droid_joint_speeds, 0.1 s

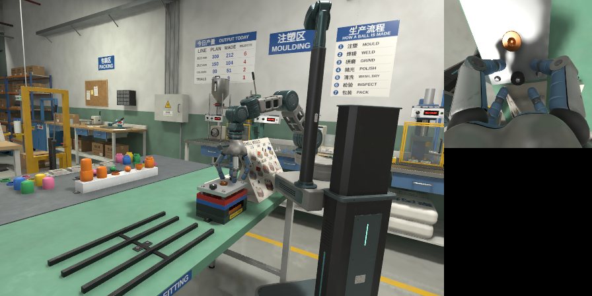R joints 7 -117 40 71 2 69 118, 72 429 940, 1 0 -100, 98 -18 1, 70, tips 0 -45 158, 45 0 157, 0 44 157, -44 0 157. Torso joints 582. Base. Camera -894 746 1207, 95 -26 -15, -26 -97 5

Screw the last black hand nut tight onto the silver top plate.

[-0.20, 0.12, -0.18, -0.16, 0.03, 0.34, 0.05, 0.56, 0.000, 0.000, 0.000, 0.000, 0.000, 0.000, 0.000, 0.000, 0.000, 0.000, 0.000, 0.000, 0.000, 0.000, 0.000, 0.00]
